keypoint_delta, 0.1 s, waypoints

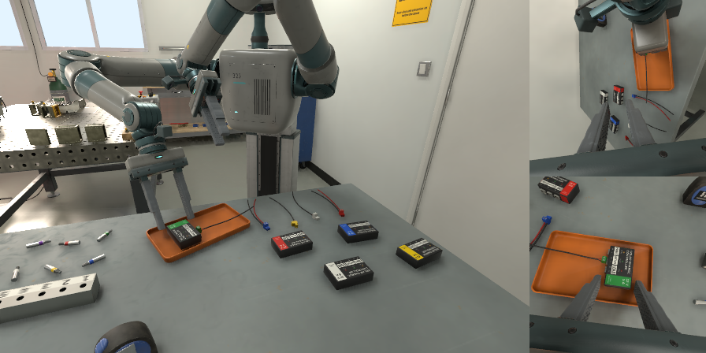R -210 360 559, 32 87 -38, -77 0 -64, 61. L -109 186 677, 39 63 -67, -42 77 48, 30. Camera 395, 0 40 92, 100 -1 0

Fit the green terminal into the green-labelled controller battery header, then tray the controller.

R489430510502499500502501500 L500501501500498499499498499
